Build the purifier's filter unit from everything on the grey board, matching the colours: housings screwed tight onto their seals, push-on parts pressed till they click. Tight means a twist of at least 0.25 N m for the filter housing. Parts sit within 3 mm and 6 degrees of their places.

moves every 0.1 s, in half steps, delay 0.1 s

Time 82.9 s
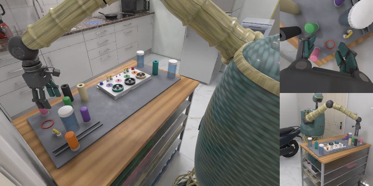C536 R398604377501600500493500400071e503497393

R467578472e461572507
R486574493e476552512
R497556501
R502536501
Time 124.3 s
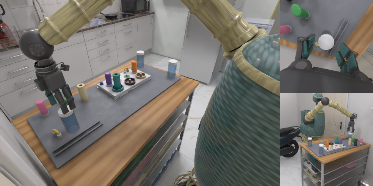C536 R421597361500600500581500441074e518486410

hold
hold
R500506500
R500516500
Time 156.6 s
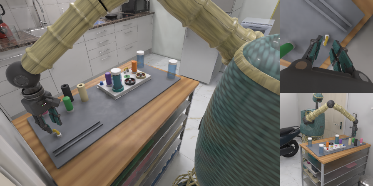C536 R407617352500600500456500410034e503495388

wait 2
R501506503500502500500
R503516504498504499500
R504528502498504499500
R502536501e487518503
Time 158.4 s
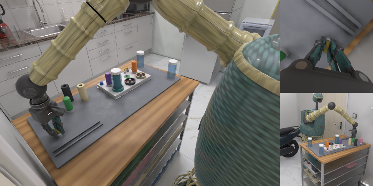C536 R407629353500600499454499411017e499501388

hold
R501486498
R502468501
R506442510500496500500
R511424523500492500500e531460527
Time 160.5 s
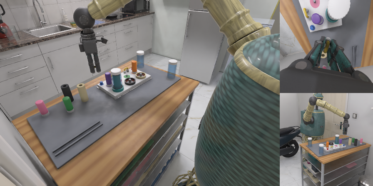C536 R440589426500600500533500406017e549486446

R544500599501468498500e558526559
R542504598501468498500
R543512596500470500500
R542520593502470501500e553534550
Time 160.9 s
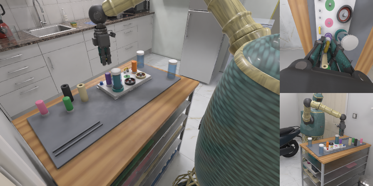C536 R450590448500600499555499416017e562492459

R541534591502470501500e545540548
R536548583501474498500e535542542
R523568557501482498500e515540532
R512582529502490501500e497538523
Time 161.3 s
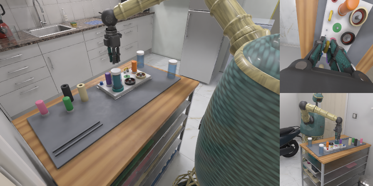C536 R459599467501600499571499429017e572500469

R504584509502496501500e486532513
R500574500e482528509
R501554498e486520506
R501534498e491514504
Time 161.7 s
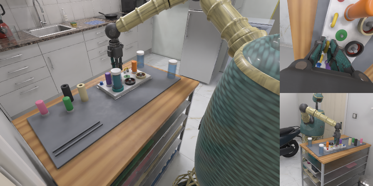C536 R460616469501600500573499432017e570508473

R501516498
hold
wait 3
R498500499
R497500496
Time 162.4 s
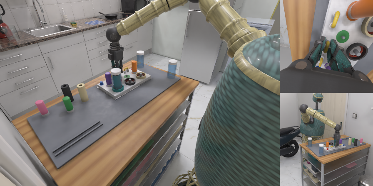C536 R460619469500600500573500432017e569509474

R498504495
R499508497
R500510500
R500512500
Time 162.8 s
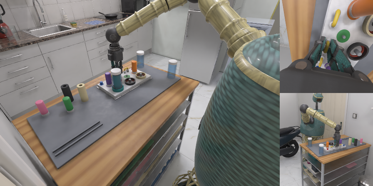C536 R460620469500600500573500431017e568510473

R500512500
R501510498
R499510497
R498516499
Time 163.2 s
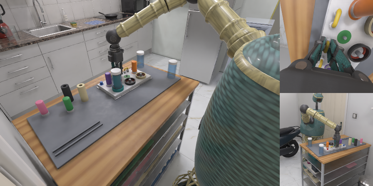C536 R460622469500600500573500431017e567510474

R500520500
R500526500
R500530500
R498534499
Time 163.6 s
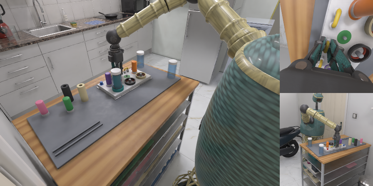C536 R460622469500600500573500431017e567510474

R497502501
hold
R498502499
hold
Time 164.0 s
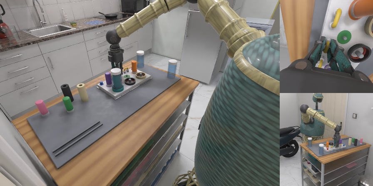C536 R460622469500600500573500432017e567510473

hold
hold
R498498499
R498496499
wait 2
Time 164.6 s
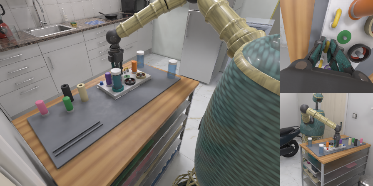C536 R460622469500600500573500432017e567510473

hold
R499498497500500500510
R499498497500500500509
hold
hold
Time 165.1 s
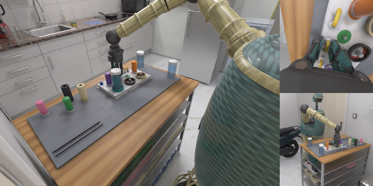C536 R460622469500600500573500432027e567510473

R500498500
R500484500
R498466499
R495444493e513480493
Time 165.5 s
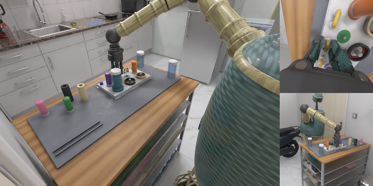C536 R459620469500600500573500432027e567509473

R488428485500504500500e508474488
R471422469500508500500e488466476
R451426450500510500500e464464464
R439444435501514498500e448472458
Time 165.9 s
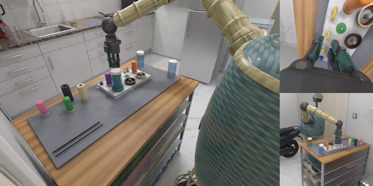C536 R455604464500600500570500429027e568503470

R433456430500516500500e438476455
R429466428500516500500e434480453
R429470428500516500524e431484449
R426476424500516500500e431490447
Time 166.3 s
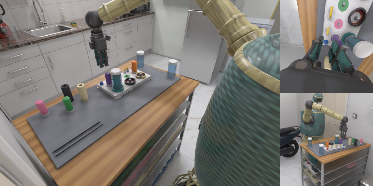C536 R440595449501600500561500421027e555498460

R426482424502516501500e431494447
R425486423501516503500
R426488424499516502500
R426492424500518500500
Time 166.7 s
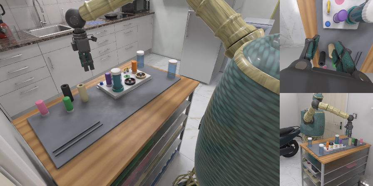C536 R424591433500600500551500414051e539496448

R426494424500518500500e430512440
R425498423499516502500e433520441
R425502426499516502500e433522437
R425504423501518503500e432524432
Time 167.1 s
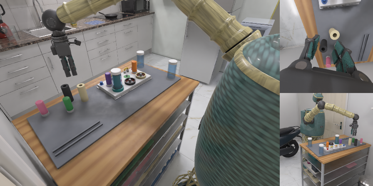C536 R407590417501600500539500408051e523498434

R425506422501518503500e434526431
R426512424502516501500e433536428
R427518427500516500500e435544429
R429528428499516502500e437552430
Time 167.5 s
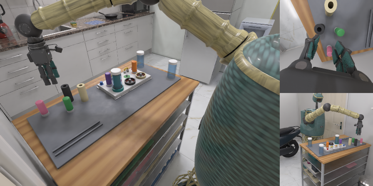C536 R391592400501600500527500404051e508505419

R432534432501516503500e441556430
R445544445501512503500
R463548463501508503500
R481544484
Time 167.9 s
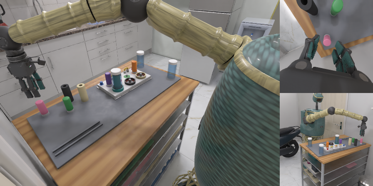C536 R377601387501600500517500401051e495517404

R495530497
R502514501
R502504501
R500500500500500500500
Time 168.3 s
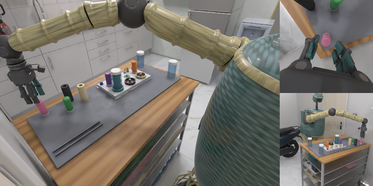C536 R376606385500600500516500401051e492522402

hold
hold
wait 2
R502498501
hold
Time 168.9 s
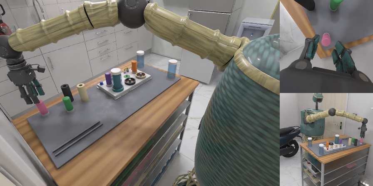C536 R376606385500600500516500401051e492522402

hold
R500500500
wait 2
R502508501
R502516501
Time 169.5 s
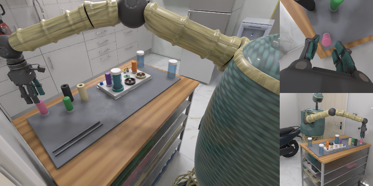C536 R376606385500600500516500401051e492522402

R502530501
R502542501
R501546498
R501540498
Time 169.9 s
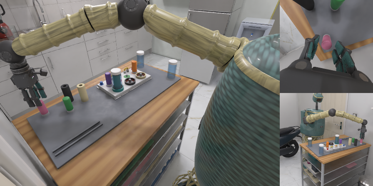C536 R376612386500600500516500401050e492524402

R500528500
R500518500
hold
hold
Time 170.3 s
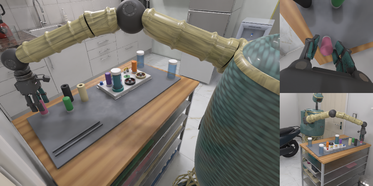C536 R376619386500600500516500401051e491527402

hold
R500500500500500500474
hold
R500500500
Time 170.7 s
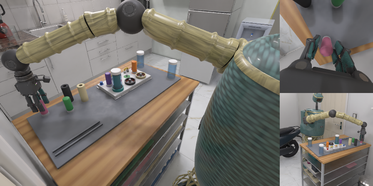C536 R376619386500600500516500401039e491527402

hold
hold
R500500500500500500492
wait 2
R500486500e507496508
R502470501
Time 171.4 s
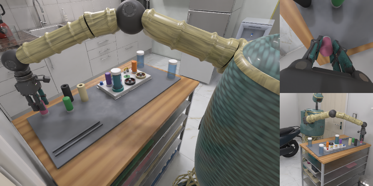C536 R376619386500600500516500401031e490527402

R505444503
R511424505
R526414520
R544420536
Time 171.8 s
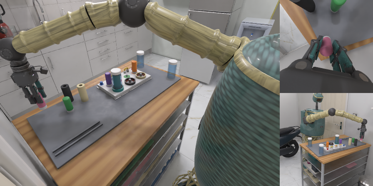C536 R378606387500600500516501401031e493521403

R559430548e555432555
R567442554
R571452559
R575458560
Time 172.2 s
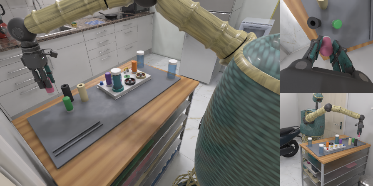C536 R391592397499600501516501401031e505506413

R578464562
R579470565e572458561
R579474565
R581478566
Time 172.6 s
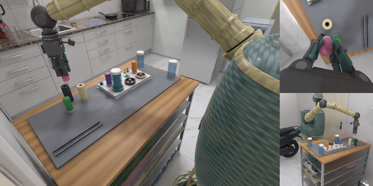C536 R407585411499600500516501401031e520494426

R583482567
R582486564e576476554
R581490566e577482555
R580496568
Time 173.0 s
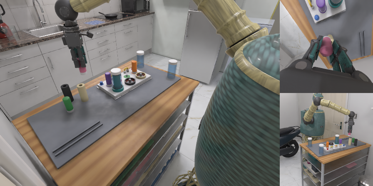C536 R425581425499600500516500401031e537487437

R581498566
R582504564
R579510565e575498547
R578520567e574506549
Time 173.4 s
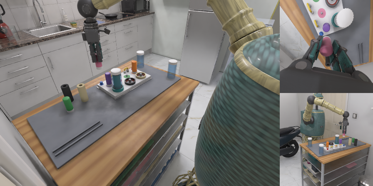C536 R443582439499600500516500401031e554483447

R576532563e568510543
R570544556e559514539
R553560541
R535576529
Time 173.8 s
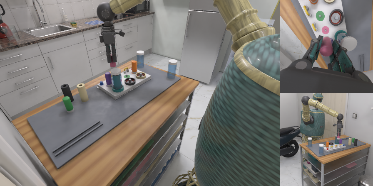C536 R457588451500600500516500401031e569485457

R518580514
R505568503e484524514
R499548497
R498532499
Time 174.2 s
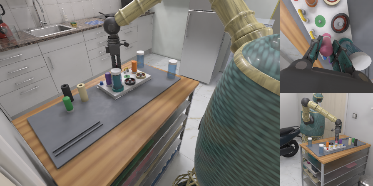C536 R462606455500600500516500401031e569490461

R500514500
hold
R501498498
hold
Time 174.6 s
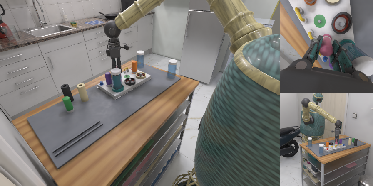C536 R462609455500600500516500401031e567492462

hold
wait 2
R499498497
hold
hold
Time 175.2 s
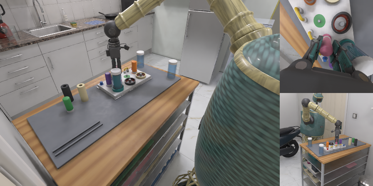C536 R462609454500600500516500401031e567492461

R500500500
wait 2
R500500500
R500504500
R500508500
R500510500
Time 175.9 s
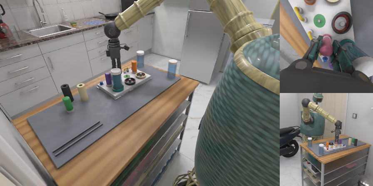C536 R462609455500600500516500401031e567492462

R501510498
R501510498
R500514500
R500516500
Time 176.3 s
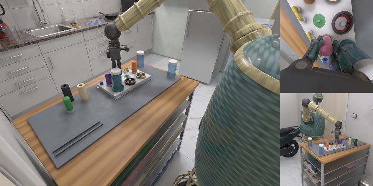C536 R462611455500600500516500401031e566493462

R500518500
R500522500
R500524500
R500528500
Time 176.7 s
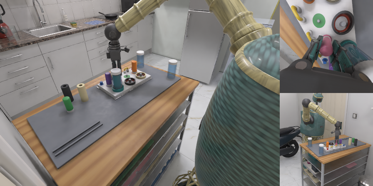C536 R462613454500600501516501401031e565493462

R499500502
hold
R500500500
hold
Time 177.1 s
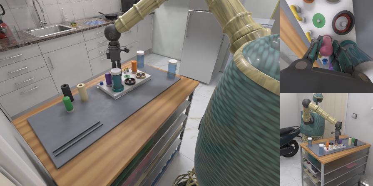C536 R462613455500600500516500401031e565493462

hold
hold
R500498500
R500494500
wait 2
R501496498
